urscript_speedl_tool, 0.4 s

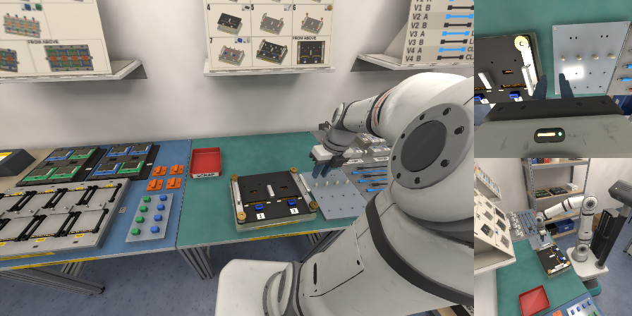R 297 431 377, -1 100 0, 99 1 15, 24. Base. Camera 549, 0 68 73, 100 0 0

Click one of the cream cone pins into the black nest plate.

speedl(in_tool([0.034, 0.063, 0.106, 0.00, 0.00, 0.00]), a=5)
rq_move(200)
set_base([0.000, 0.000, 0.000])
